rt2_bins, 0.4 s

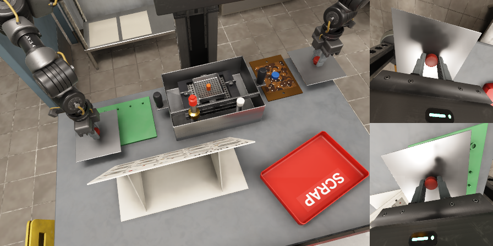R 497 -462 73, 0 0 -100, -100 -6 0, 29. L 352 398 65, 0 0 -100, 100 6 0, 29. Base. Camera 996 -152 865, -51 0 -86, 16 98 -9

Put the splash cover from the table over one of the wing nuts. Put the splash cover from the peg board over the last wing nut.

0 108 167 183 128 128 128 255 140 83 184 128 128 128 255 128 128 128
